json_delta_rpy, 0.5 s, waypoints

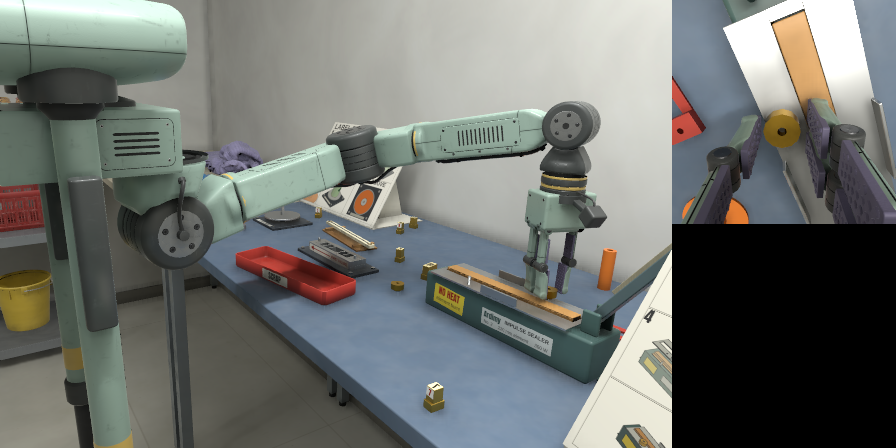R 728 -317 950, 0 0 -100, -93 36 0, 33. Base. Camera 17 -745 1246, 55 79 -27, 82 -56 2

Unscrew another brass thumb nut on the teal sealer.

{"arm": {"position": {"x": 0.3, "y": -0.1, "z": 0.0}, "rotation": {"roll": 0.0, "pitch": 0.0, "yaw": -66.5}}, "base": {"forward": -0.1, "left": 0.1, "turn_left": 0.0}}
